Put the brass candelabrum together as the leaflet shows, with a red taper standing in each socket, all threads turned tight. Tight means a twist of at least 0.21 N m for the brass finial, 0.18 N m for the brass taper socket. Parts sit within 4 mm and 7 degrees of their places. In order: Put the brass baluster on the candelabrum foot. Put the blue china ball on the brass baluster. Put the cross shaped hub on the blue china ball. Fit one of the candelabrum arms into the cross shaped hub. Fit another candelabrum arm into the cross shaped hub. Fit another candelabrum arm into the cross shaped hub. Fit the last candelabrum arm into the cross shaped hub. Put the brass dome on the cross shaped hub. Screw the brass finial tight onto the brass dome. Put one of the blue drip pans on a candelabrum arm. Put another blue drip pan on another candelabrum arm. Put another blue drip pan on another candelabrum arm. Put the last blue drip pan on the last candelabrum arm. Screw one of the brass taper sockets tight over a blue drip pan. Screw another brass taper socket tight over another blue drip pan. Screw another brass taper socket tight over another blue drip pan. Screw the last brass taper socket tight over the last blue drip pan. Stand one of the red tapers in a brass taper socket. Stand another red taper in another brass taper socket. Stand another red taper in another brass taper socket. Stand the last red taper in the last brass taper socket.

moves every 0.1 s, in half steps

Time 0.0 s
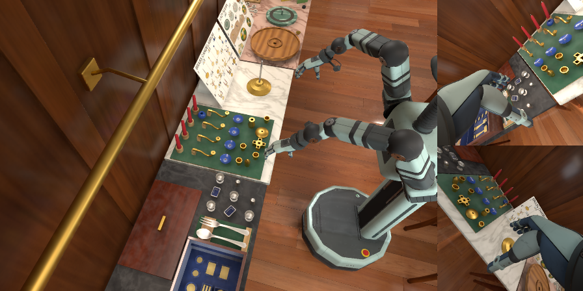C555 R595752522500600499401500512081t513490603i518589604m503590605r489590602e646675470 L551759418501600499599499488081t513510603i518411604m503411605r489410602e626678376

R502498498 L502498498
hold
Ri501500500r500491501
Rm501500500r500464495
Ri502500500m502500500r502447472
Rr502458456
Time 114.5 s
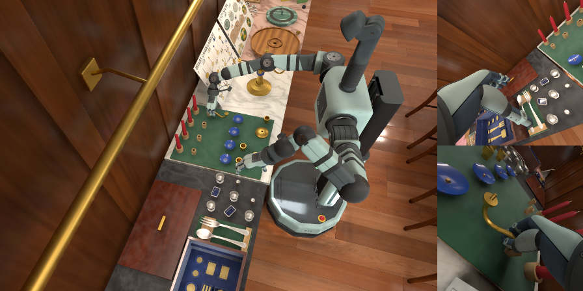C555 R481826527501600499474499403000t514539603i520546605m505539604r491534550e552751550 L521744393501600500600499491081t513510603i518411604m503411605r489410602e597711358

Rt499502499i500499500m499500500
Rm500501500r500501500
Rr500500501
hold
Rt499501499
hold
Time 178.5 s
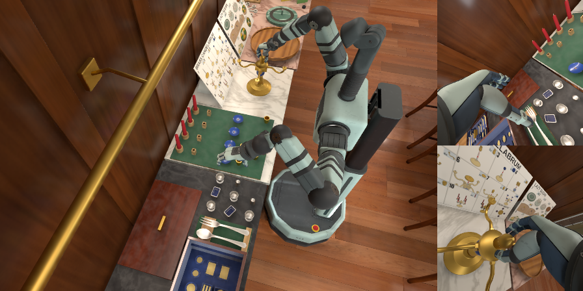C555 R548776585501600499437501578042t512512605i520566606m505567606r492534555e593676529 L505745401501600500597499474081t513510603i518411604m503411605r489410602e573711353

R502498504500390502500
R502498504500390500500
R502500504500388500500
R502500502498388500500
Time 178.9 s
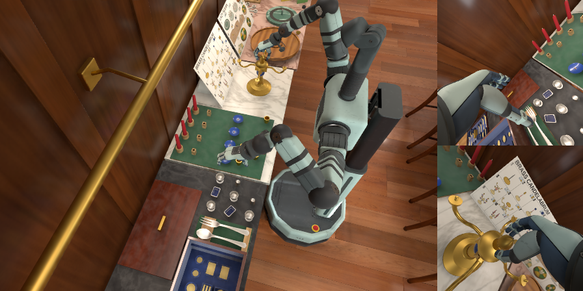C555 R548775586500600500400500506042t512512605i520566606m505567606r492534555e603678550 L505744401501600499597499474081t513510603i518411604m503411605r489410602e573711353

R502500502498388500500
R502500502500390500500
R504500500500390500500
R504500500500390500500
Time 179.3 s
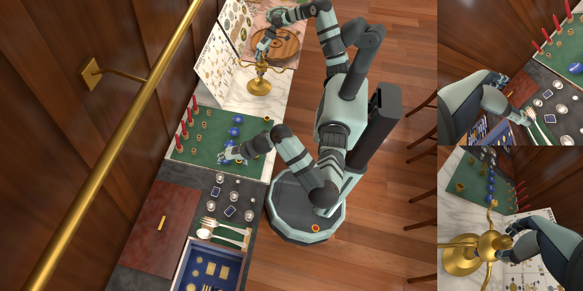C555 R548775586501600500429500429041t512512605i520566606m505567606r492534555e602690566 L505744401501600499597499474081t513510603i518411604m503411605r489410602e573711353

R502500500500390500500
R502500498500390500500
R504500500500392500500e480588542
R506498502500392498500
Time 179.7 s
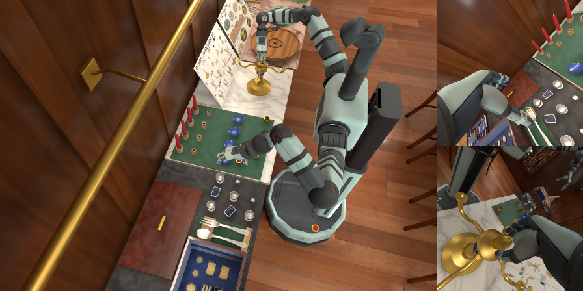C555 R547776586500600500506500400041t512513605i520566606m505567606r492534555e597709577 L505744401501600499597499474081t513510603i518411604m503411605r489410602e573712353

R506496500500392498500e458542496
R504498498502392500500e444504468
R502498494502390500500e434482447
R500498494500390498500e429472431
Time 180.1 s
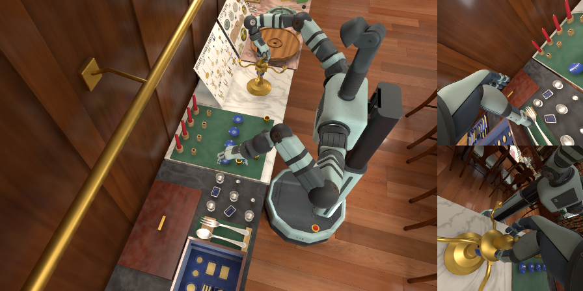C555 R548776586499600501578501437041t512512605i520566606m505567606r492534555e586712572 L505744401501600499597499474081t513510603i518411604m503411605r489410602e573711353

R502498496500396498500e431474421
R502496498500424500500e447484432
R504496500500454500500
R504500502500466500500e470500462
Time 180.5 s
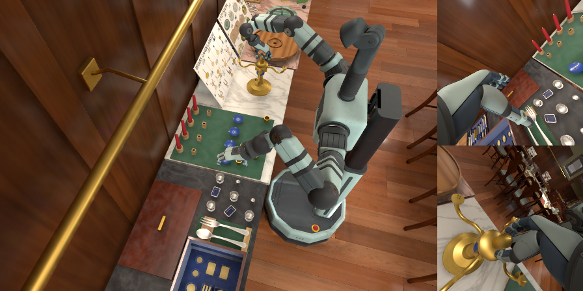C555 R548775585500600500600500491041t512512605i520566606m505567606r492534555e576708558 L505745401501600499597499474081t513510603i518411604m503411605r489410602e573712353

R504504500500470500500e458498436
R502500498500480500500e466496440
R502496498
hold
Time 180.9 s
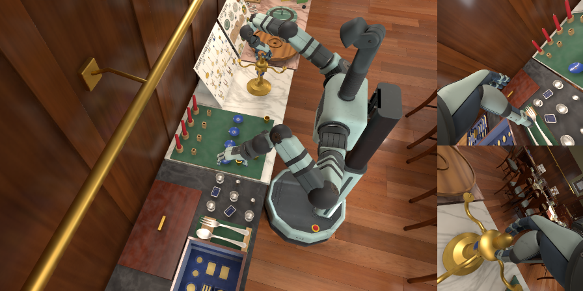C555 R548776585500600500600500506041t512512605i520566606m505567606r492534555e569707548 L504745401501600500597499474081t513510603i518411604m503411605r489410602e573711353

hold
R506500504500500500500
hold
Rt500503500i500497500m501497500
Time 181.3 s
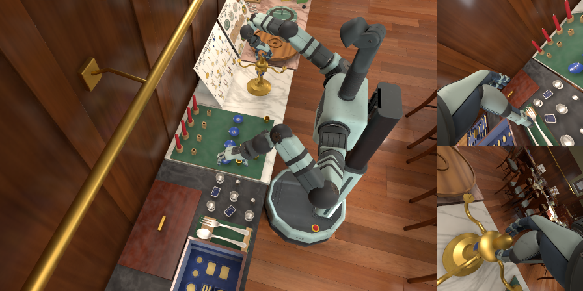C555 R548776586500600500600500506041t512512605i520566606m505567606r492534555e569707548 L505744401501600499597499474081t513510603i518411604m503411605r489410602e573711353

R504502500t500505500i500495500m501494500
R506502502500502500500t500505500i500495500e498500494
Rt500505500i500494500m500494500
Rt500505500i500494500m500494500
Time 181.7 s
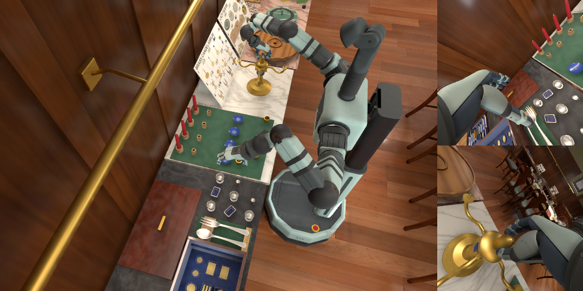C555 R548776586501600500600499505030t512518605i520560606m506560606r492534555e569707547 L505744401501600499597499474081t513510603i518411604m503411605r489410602e573712353

Rt500505500i500494500m500494500
Rt500499500i500494500
Rt500504499i500498499m500497499
R502500500500508502500t501513497i500495498m499494497r500500498
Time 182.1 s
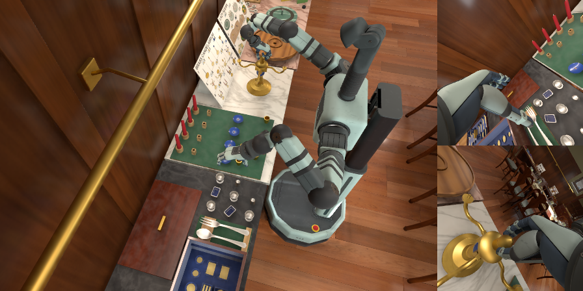C555 R548776586501600500600499505026t512518605i520556606m506557606r492534555e569707547 L505744401501600499597499474081t513510603i518411604m503411605r489410602e573712353

R502502500502532502500t502522494i499492497m499490496
R502500500500558500500t503524492i498489497m499488495r500500497
R504500500498584500500
R504500500500600502500i498488497m500487495r500500498
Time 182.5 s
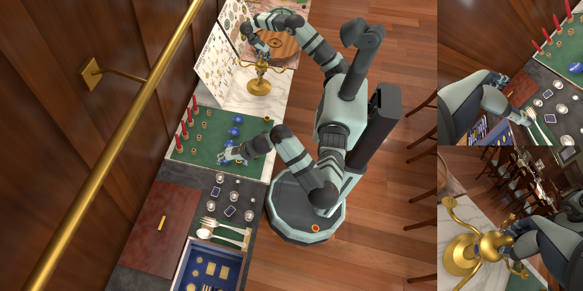C555 R548776586500600500594500465023t512521604i520556605m505557606r492534552e578704559 L505744401501600499597499474081t513510603i518411604m503411605r489410602e573712353

R504498500500606500500r500500498
R502498500500608500500i499488496r500500498
R502500500500608500500
R502498500502608500500r500500498
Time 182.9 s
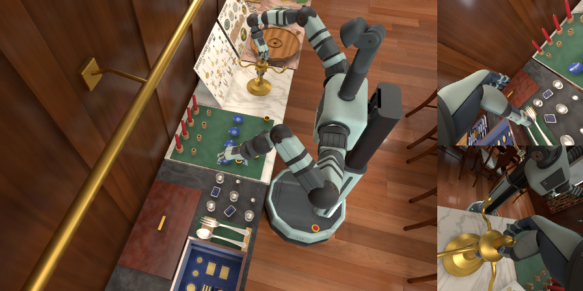C555 R548776586501600500539500408023t512521604i520556605m506557606r492534550e593703572 L505744401501600499597499474081t513510603i518411604m503411605r489410602e573712353

R502498500502608500500
R502498502500606502500
R502498502500606502500t503522493r500501498
R502498502502608500500
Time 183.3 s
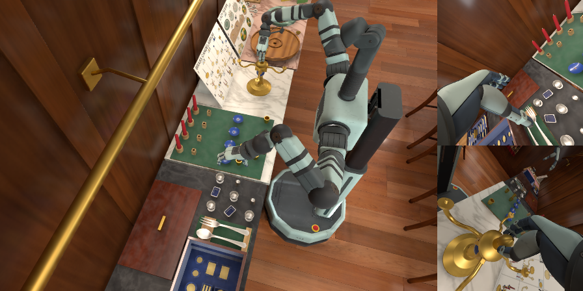C555 R548776586501600500459500409023t513521604i521556605m506557606r492534548e612698576 L505744401501600499597499474081t513510603i518411604m503411605r489410602e573711353

R502498500502608500500e588474497
R502500500500606500500
R502500502500606500500r500501500e540458468
R502500502502608500500e494434438
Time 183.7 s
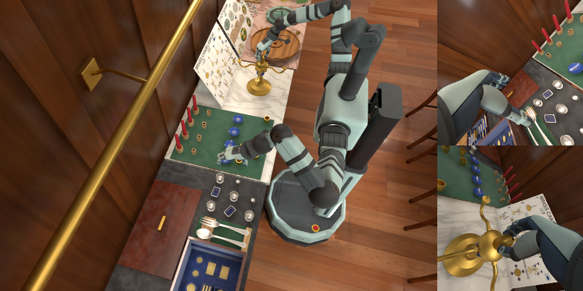C555 R548775586501600499406500467023t513521604i521556605m506557606r492535547e627691573 L505744401501600499597499474081t513510603i518411604m503411605r489410602e573711353

R502500500502608500500e457426416
R504498502502608500500e423428397
R504500502500608500500e409444393
R504500500500608500500
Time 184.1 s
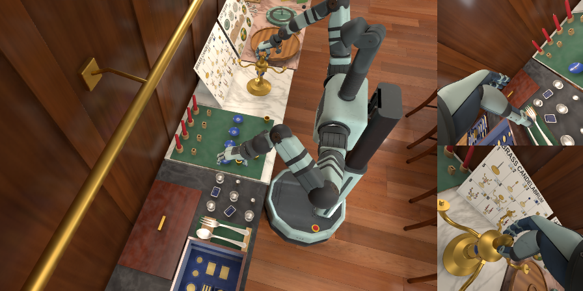C555 R548776586500600499412500547023t513521604i521556605m506557606r492536547e614676553 L504745401501600499597499474081t513510603i518411604m503411605r489410602e573711353

R504500500500608500500
R504500502500608500500
R504500500500608500500
R504500500500608500500
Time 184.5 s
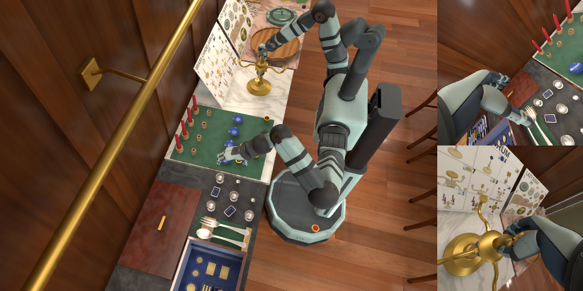C555 R548776586500600500473500596023t513521604i521556605m506557606r492536547e595676534 L504745401501600499597499474081t513510603i518411604m503411605r489410602e573711353

R504498502500608500500
R504498500500600500500
R504500500500572500500
R504500500500548500500
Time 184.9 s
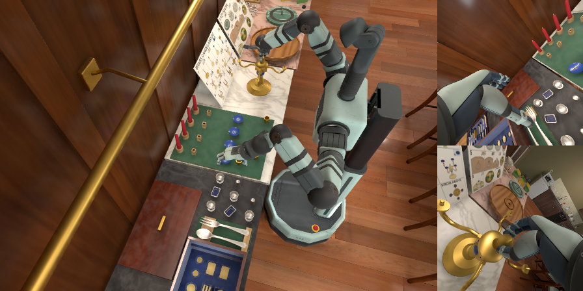C555 R548776586500600500541500591023t513521604i521556605m506556606r492536547e582683530 L504745401501600499597499474081t513510603i518411604m503411605r489410602e573711353

R504498500500538500500
R504498500500536500500
R504498500500534500500
R504498500500544500500
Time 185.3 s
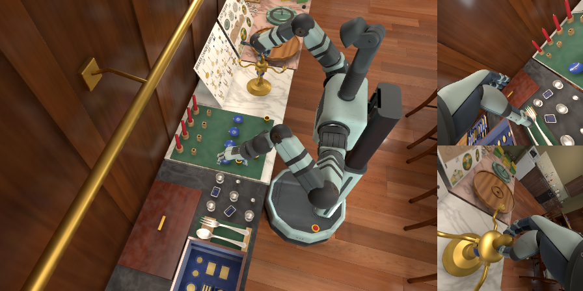C555 R548776586500600501565499576023t513521604i521556605m506556606r492536547e578687531 L505744401501600499597499474081t513510603i518411604m503411605r489410602e573712353

R504498500500572500500
R504498502500596500500
R504500502500606500500
R504500500500606502500
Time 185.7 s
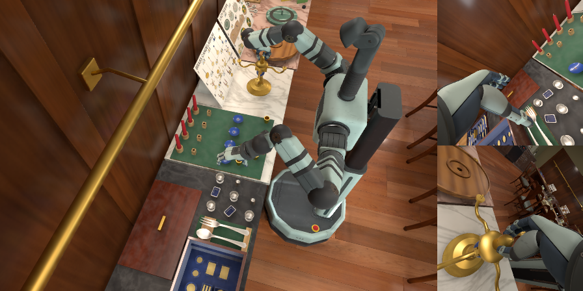C555 R548776586501600501598499520023t513521604i521555605m506556606r492536547e569700537 L504745401501600499597499474081t513510603i518411604m503411605r489410602e573711353

R504500500500606502500
R502500500498608500500e488558550
R502500500498608500500e514530566
R502500502500606500500e539504578
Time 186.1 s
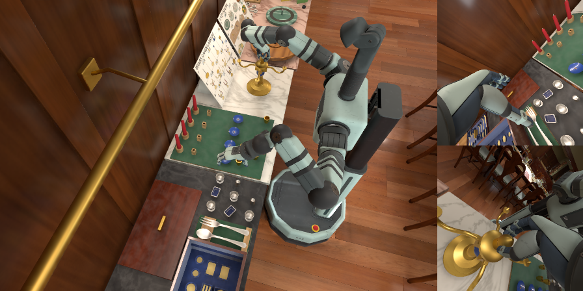C555 R548776586501600501582500442023t513521604i521556605m506556606r492536547e567711548 L505744401501600499597499474081t513510603i518411604m503411605r489410602e573711352

R502500502500606502500e555494584
R502500502498602502500e563496582
R502500502498586502500e563500572
R502498502500562500500e554504558
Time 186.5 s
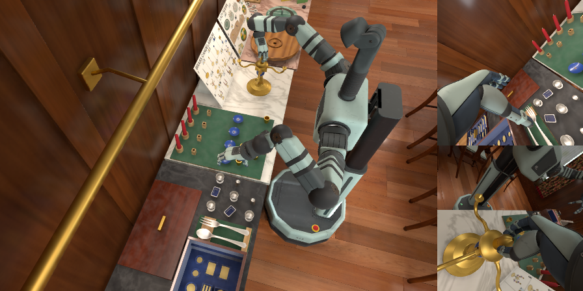C555 R548776586501600501521500402023t513521604i521556605m506556606r492536547e580710565 L505744401501600500597499474081t513510603i518411604m503411605r489410602e573711353

R502498502500532500500
hold
hold
hold
